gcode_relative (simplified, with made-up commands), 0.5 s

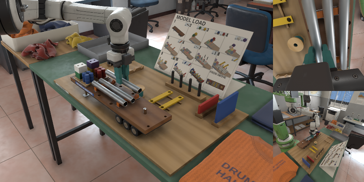R 708 -86 130, 1 0 -100, -95 31 -1, 21. Base. Camera -16 -607 606, 73 46 -51, 52 -85 -2

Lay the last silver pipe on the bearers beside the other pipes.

G91 G1 X-1.7 Y-0.6 Z-8.4 A0.3 B0.2 C0.1 S0.2
